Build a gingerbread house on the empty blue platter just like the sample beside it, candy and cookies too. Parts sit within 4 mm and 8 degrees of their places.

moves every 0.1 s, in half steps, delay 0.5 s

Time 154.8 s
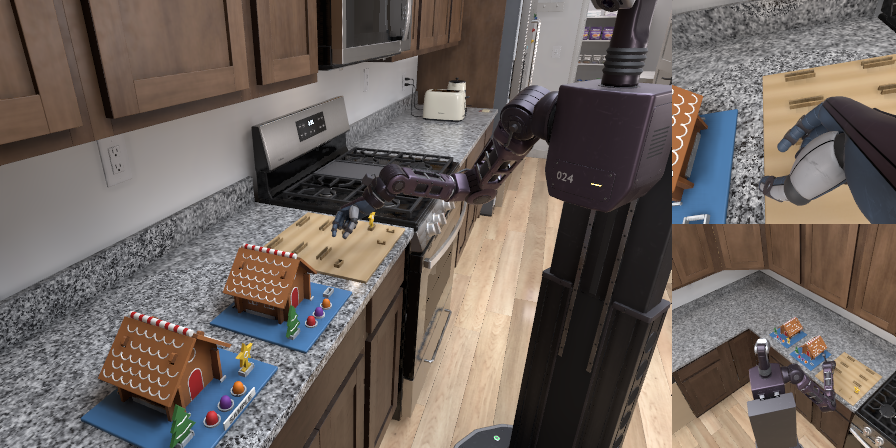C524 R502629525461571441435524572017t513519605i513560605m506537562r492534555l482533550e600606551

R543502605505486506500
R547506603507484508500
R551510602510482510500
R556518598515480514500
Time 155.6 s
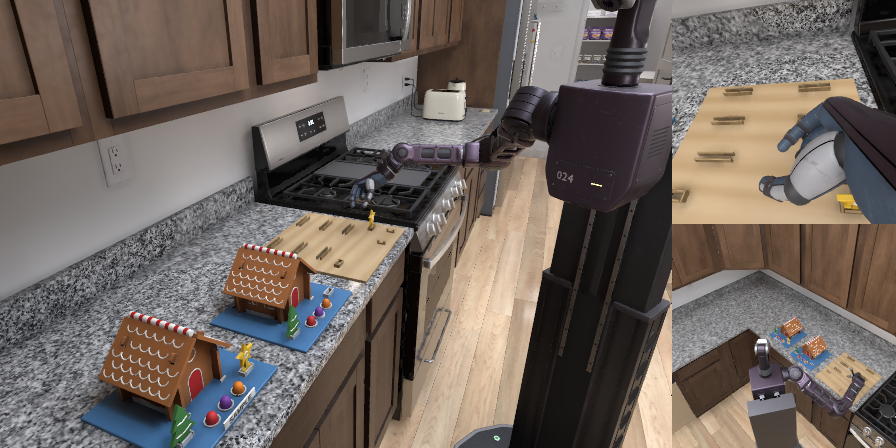C524 R517627572470569435422522559017t513519605i513560605m506537562r492534555l482533550e613588565

R509522502
hold
hold
hold
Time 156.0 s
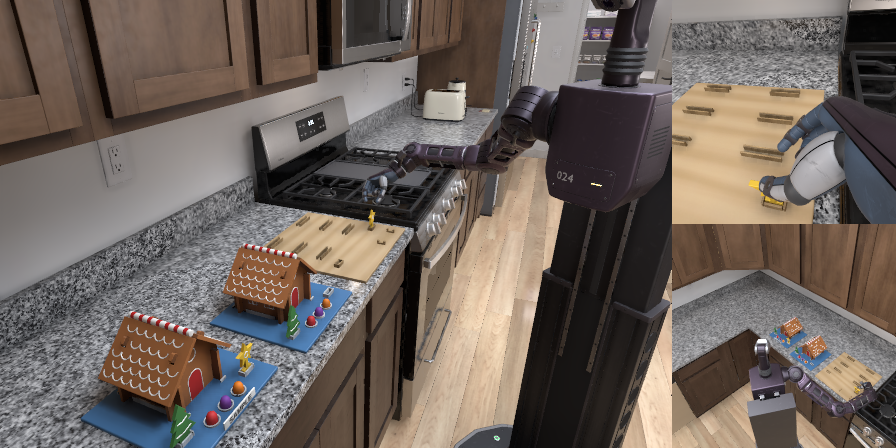C524 R529632591471572437413507548017t513519605i513560605m506537562r492534555l482533550e612591564

hold
hold
R498498496
R498496496
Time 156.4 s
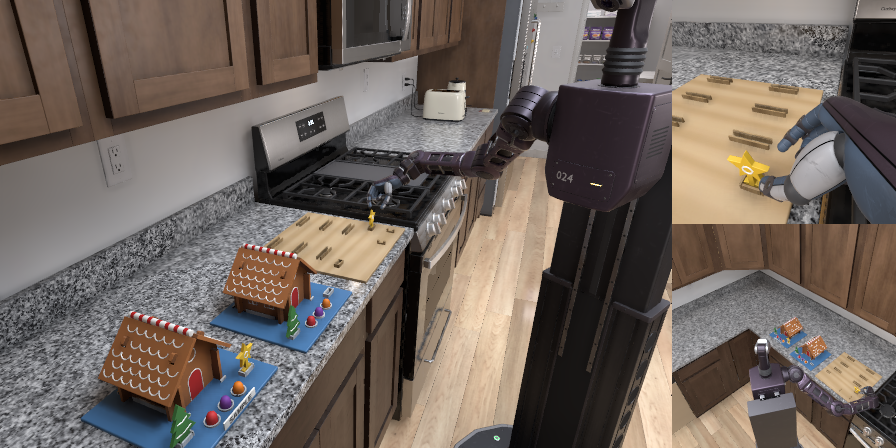C524 R532638594471574439409499542017t513519605i513560605m506537562r492534555l482533550e609593562

hold
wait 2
R490516477t500506500i500496500
R480530460
R478532456t500506500i500496500
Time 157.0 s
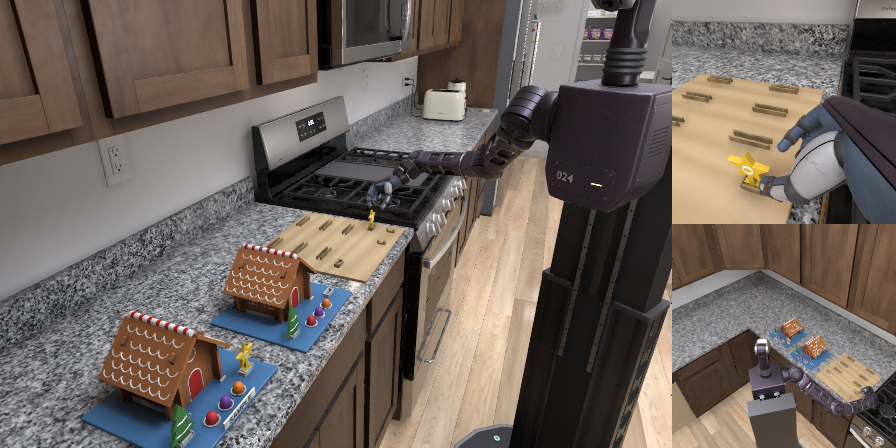C524 R532638594471574439409499542017t513519605i513560605m506537562r492534555l482533550e609593562

R484522465t500505500i500495500
R493512480t500505500
Rt500505500i500495500
Rt500505500i500495500
Rt499505500i500495500
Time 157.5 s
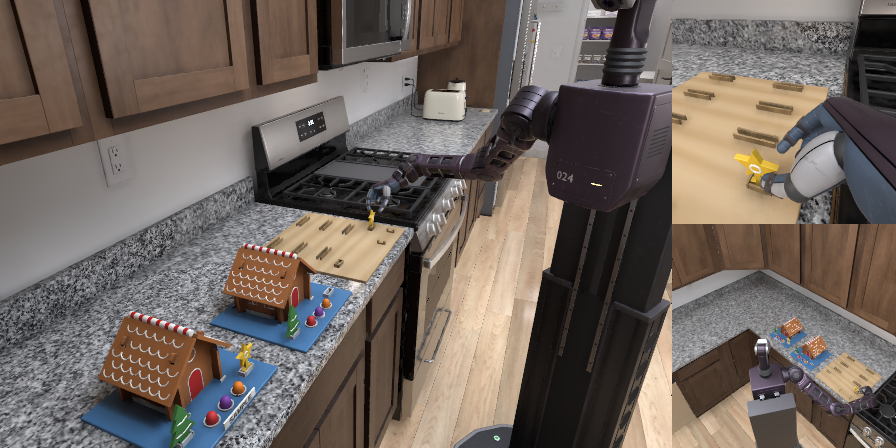C524 R530641590471574439409499542012t513523605i513557605m506537562r492534555l482533550e609596561

Rt499505500i500495500
hold
Rt501505498i501495498
Rt501509496i501491496m500500498r500500498l500500498
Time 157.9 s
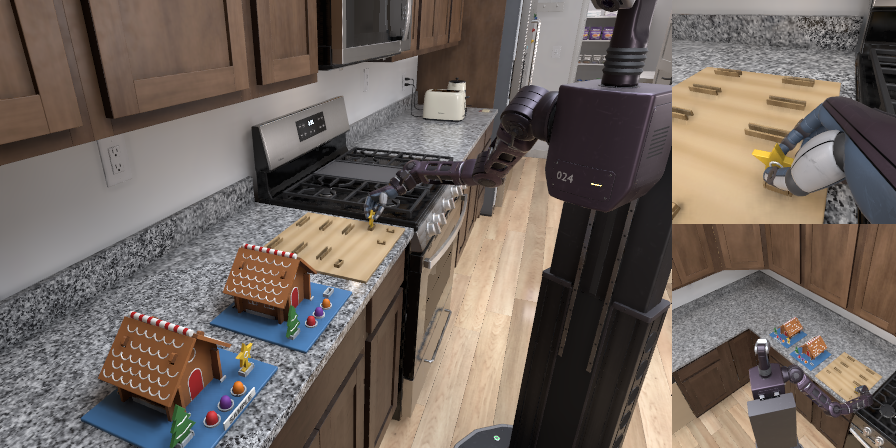C524 R528644586471574440409499542004t513528605i513552605m506537562r492534555l482533550e609598559

Rt501513495i502488495m500500497
Rt501512495r500500497
R498488496m500500497l501500498
R498476496r500500498
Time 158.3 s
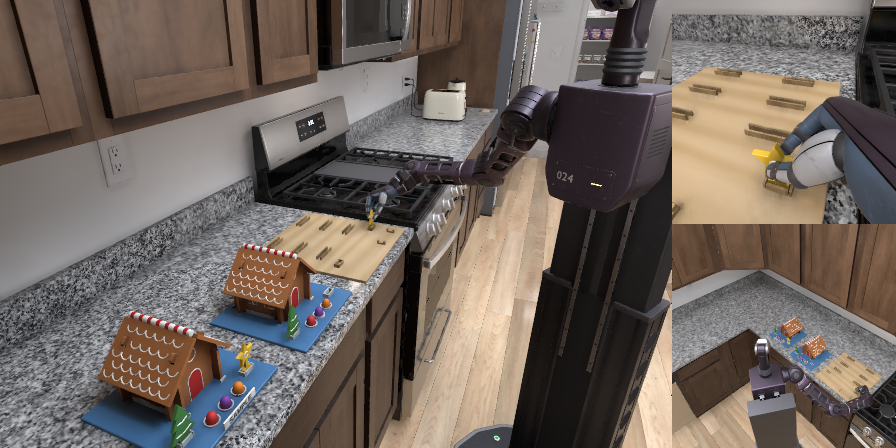C524 R528644586471574440409499542000t512532605i513549606m506537562r492534555l482533550e609598559

R500464497m500500497r500500498l501500498
R502460497
R501472496t502512496m500500497r500500498l500500498
hold
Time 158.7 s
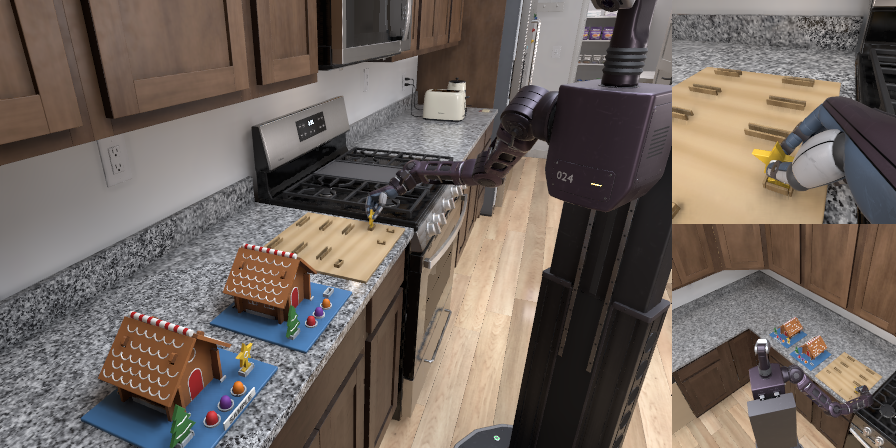C524 R528644586471574440409499542000t513533604i513548605m506537560r492534553l482533548e609598559

Rm500500498r500500498l500500498
hold
R500498497m500501498r500501498l500501499
R490498477504500501500
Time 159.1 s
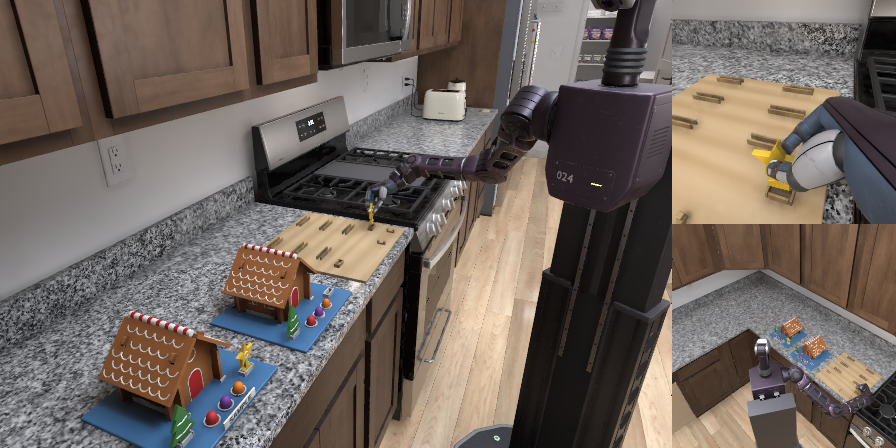C524 R528638586471574440409499542000t513533604i513548605m506537557r492533551l483533546e612596560

R472496438511504506500
R459496406514508508500
R454498392514508511500
R455500391513506510500r499501499l500501499
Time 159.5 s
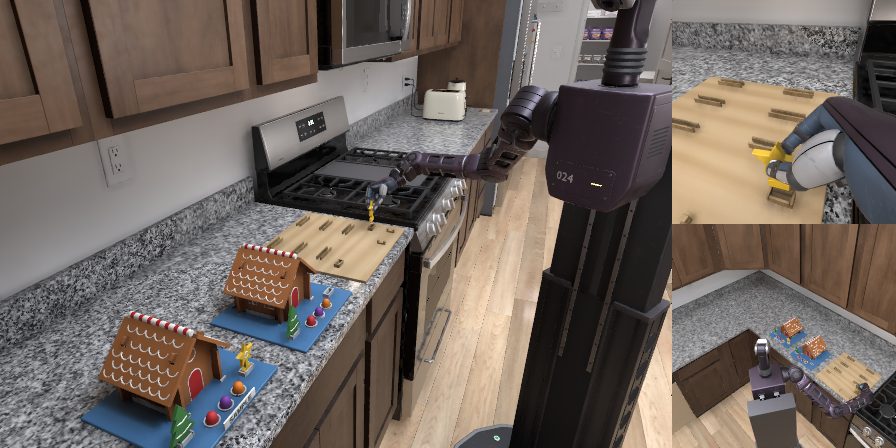C524 R528637586471574440409499542000t513533604i513548605m506537554r492533549l482533544e612596561

R455502391510504507500
R457502395505502506500
R458502393504502505500
R461502393502502504500r500501500
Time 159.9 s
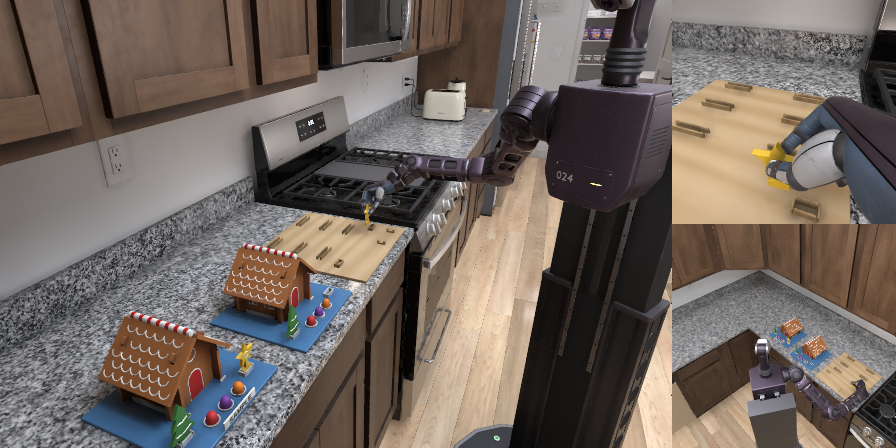C524 R523636576467577445411494545000t513533604i513548605m506538553r492534548l482534543e616598558

R459500391
R461500393496500502500
R464502392493498500500
R467502392491498498500
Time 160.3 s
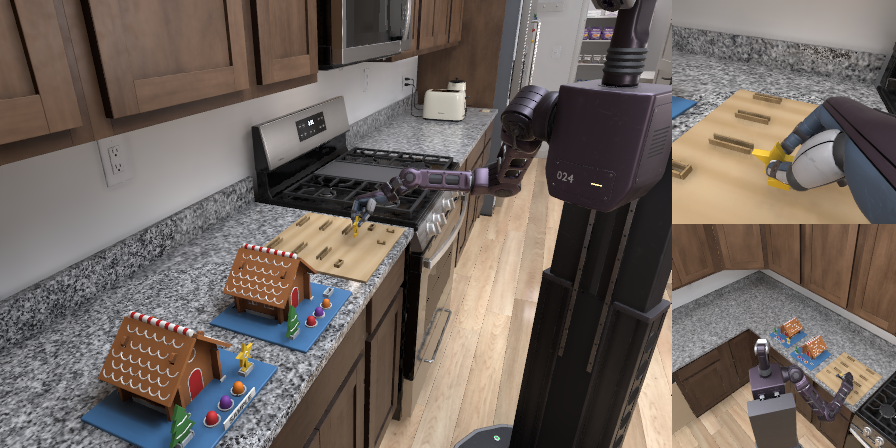C524 R513637554461578452413486547000t513533604i513548605m506538553r491535547l482535542e617605551

R468500393488496499500
R470500394484494498500
R471502393480494497500
R475506401476492495500e465508466
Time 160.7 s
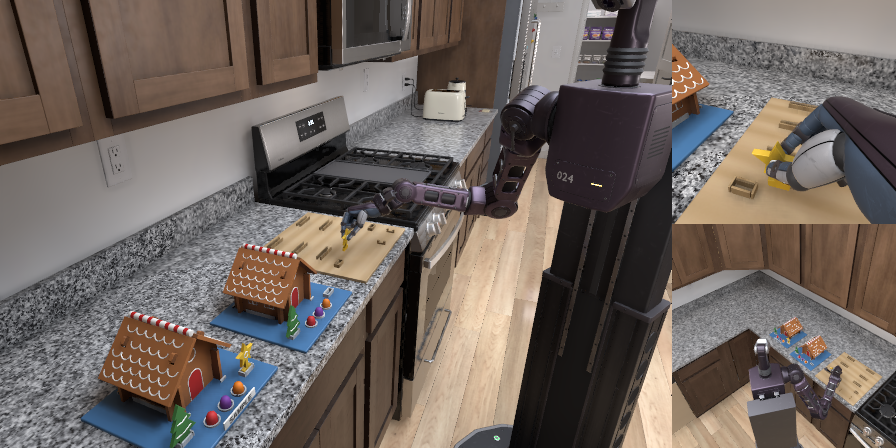C524 R505637532459577452413484547000t513533604i513548605m506538553r491536547l482535542e610615538

R480514414476492495500e472502484
R489518442482494497500e482500491
R498516473491498498500e494502495
R500508493e498500499
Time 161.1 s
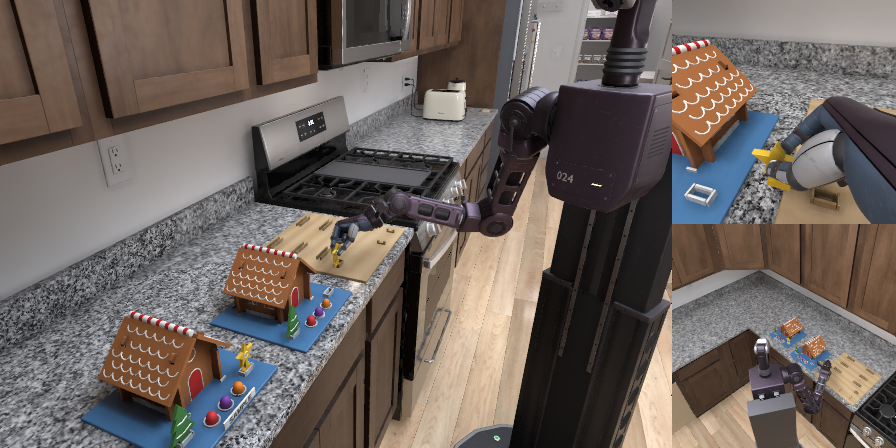C524 R498637510461573444412489546000t513533604i513548605m506538553r491536547l482535542e603621525

hold
hold
R501500498
hold
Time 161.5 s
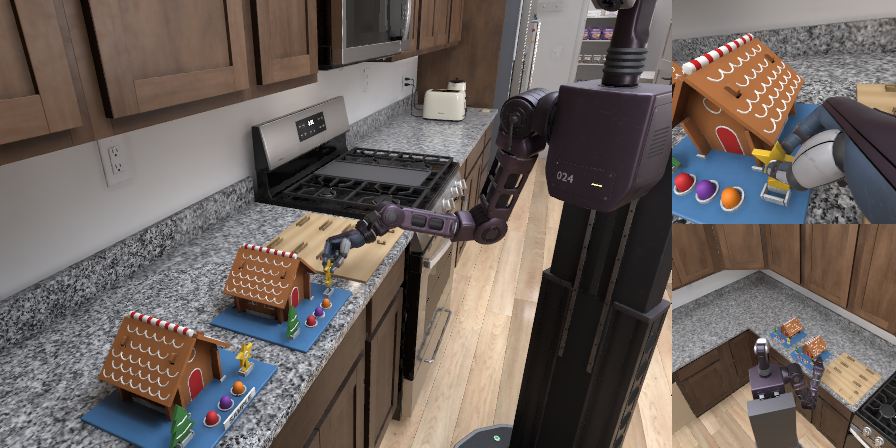C524 R494640493466565432410498543000t513533604i513548605m506538553r491536547l482535542e597623519

hold
hold
R503500500
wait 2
R501498498
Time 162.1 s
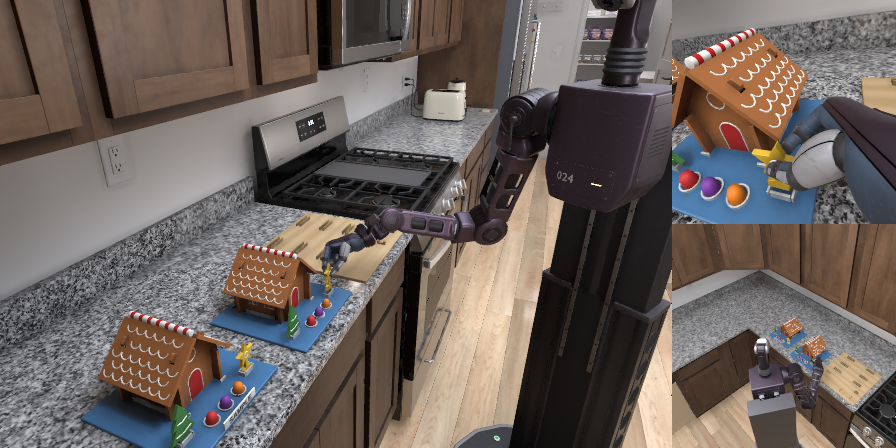C524 R494641492467564431410499543000t513533604i513548605m506538553r491536547l482535542e597623519

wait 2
R502500497502504501500
R502500497502506504500e507502498
R501502496
R500504497e499496514
R501504498e499496512
R501504498e501498508
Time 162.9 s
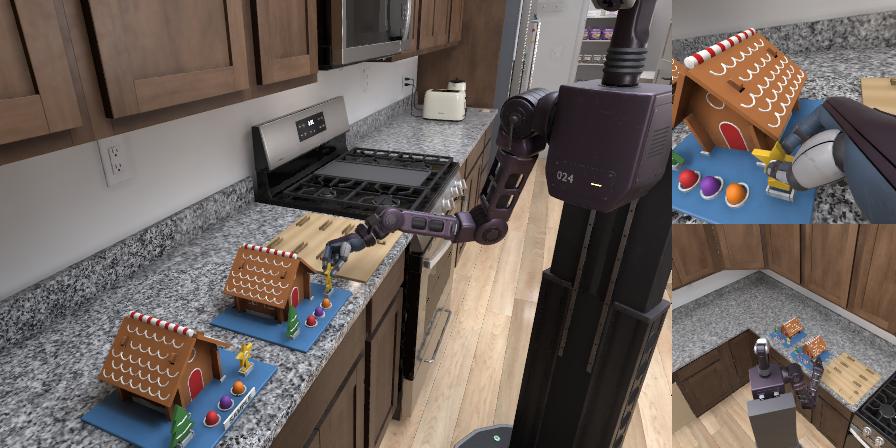C524 R494641492467564431410499543000t513533604i513548605m506538553r491536547l482535542e597623519

R503504500
R502504501
R502502501
R502502501
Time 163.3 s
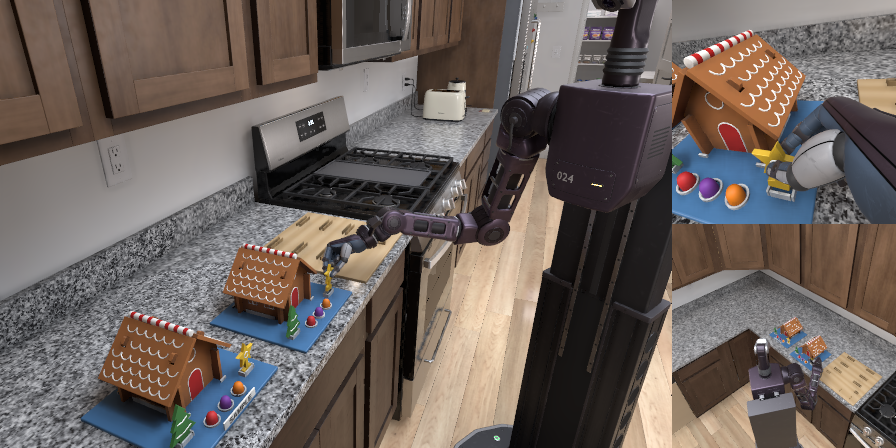C524 R494641492464564433411497545000t513533604i513548605m506538553r491536547l482535542e598623519

R501502498
R501502496503500500500
R501502496
hold
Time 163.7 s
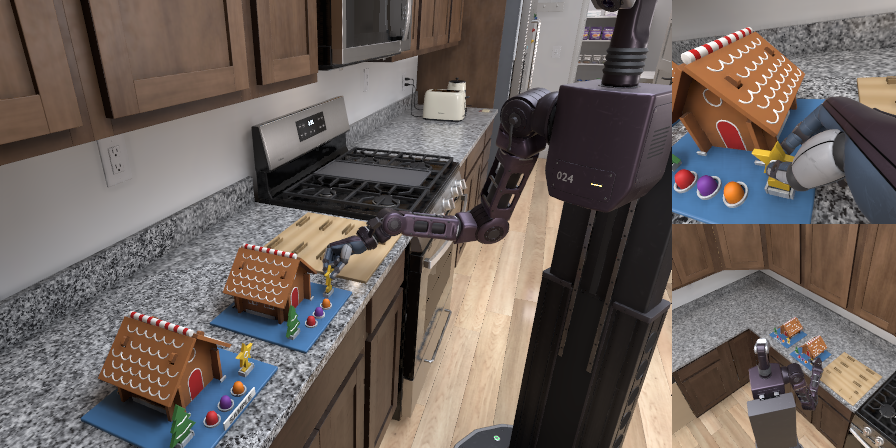C524 R495642492464564433411497545000t513533604i513548605m506538553r491536547l482535542e598622520

hold
hold
R499502494508500496500
R497504490515500494500
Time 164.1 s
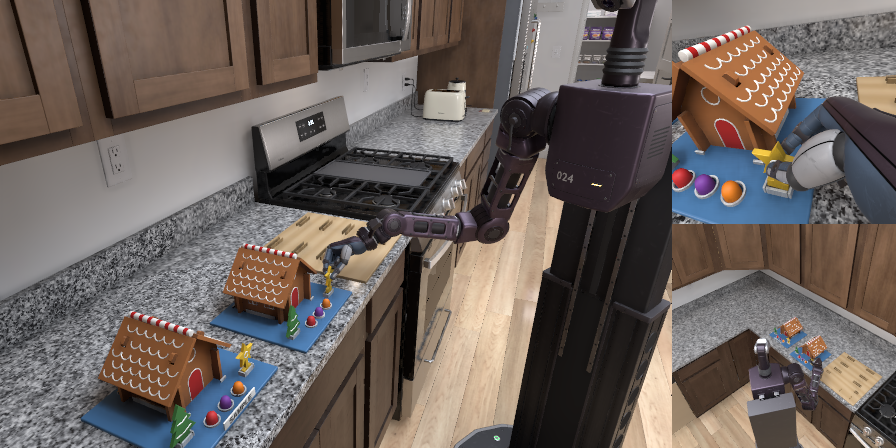C524 R495643492464565433411497545000t513533604i513548605m506538553r491536547l482535542e598623520

R497504488516500492500
R497504490515500494500
R499504494509500494500
hold
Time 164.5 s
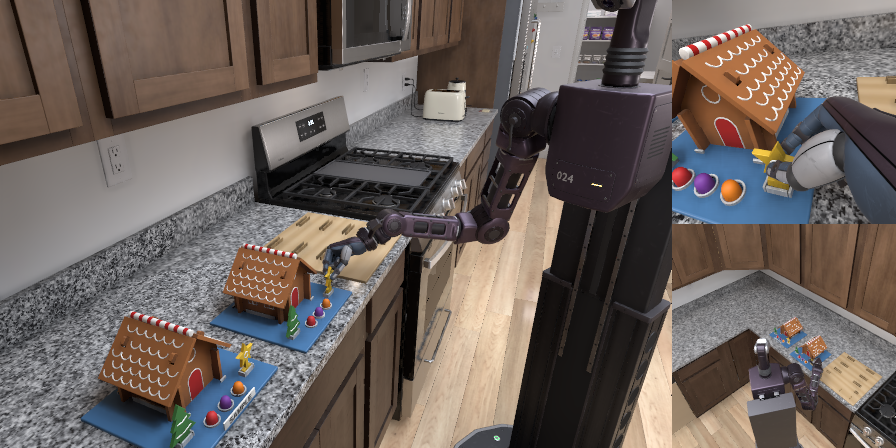C524 R495643492464565433411497545000t513533604i513548605m506538553r491536547l482535542e598623520

hold
Rt502508497i501491497
Rt501503499i501497499
Rt500499500i500501500
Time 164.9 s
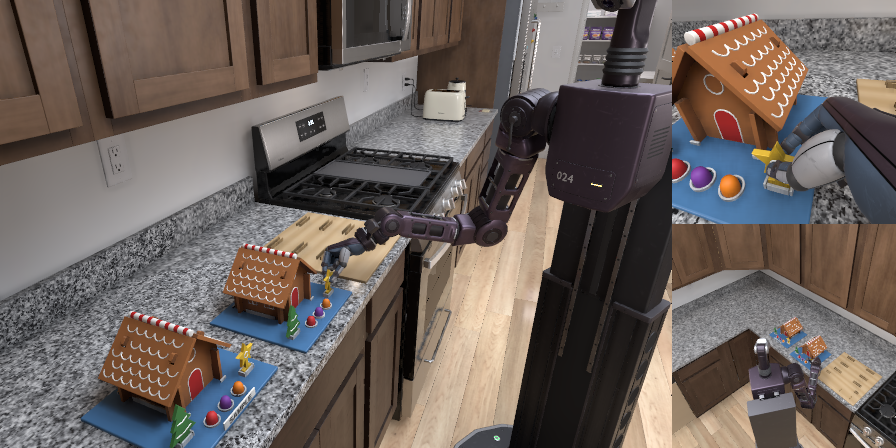C524 R494644491467573440411497545000t513533604i513548605m506538553r491536547l482535542e596623517

Rt500497500i500503500
Rt500495500i499505500
Rt500490500i499509500m500498503r500500503l500499503
Rt499492500i499506500m500499503r500499503
